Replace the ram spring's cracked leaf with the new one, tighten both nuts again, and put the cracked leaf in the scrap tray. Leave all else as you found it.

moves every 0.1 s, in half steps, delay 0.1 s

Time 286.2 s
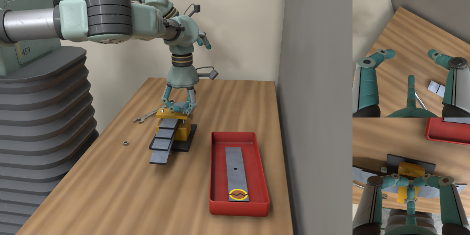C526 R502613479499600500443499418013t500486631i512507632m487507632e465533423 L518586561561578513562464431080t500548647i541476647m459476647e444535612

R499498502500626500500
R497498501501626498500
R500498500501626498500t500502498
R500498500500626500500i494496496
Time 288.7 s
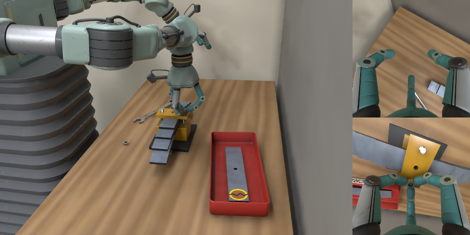C526 R502613480500600500542500591017t500482631i515507632m486507631e464546420 L518586561560579513562464431080t500548647i541476647m459476647e444535612

Ri501502500m498502500
R496496499500492500500t500500501i501502501m498502501
R497496498500456500500
R497496498500412500500t500500501
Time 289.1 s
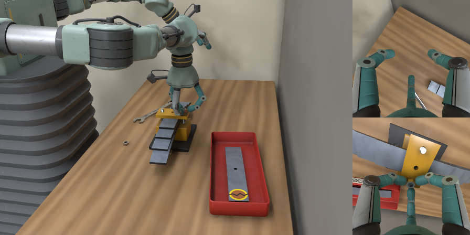C526 R502613480500600500539500592022t500481632i517509632m483509632e464546420 L518586561561579513562464431080t500548647i541476647m459476647e444535612

R497496498500382500500
R498496499500372500500
R497498498500370500500
R497496498500368500500
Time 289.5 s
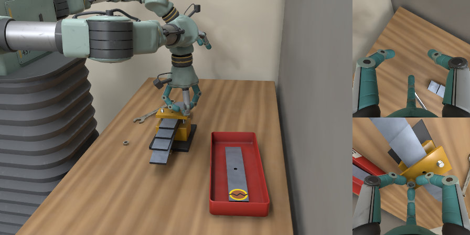C526 R502613480500600500472500596023t500481633i517509632m483510632e464542421 L518586561561579513562464431080t500548647i541476647m459476647e444535612

R497496498500368500500
R498496499501368498500
R498496499500368500500
R497498498500368500500
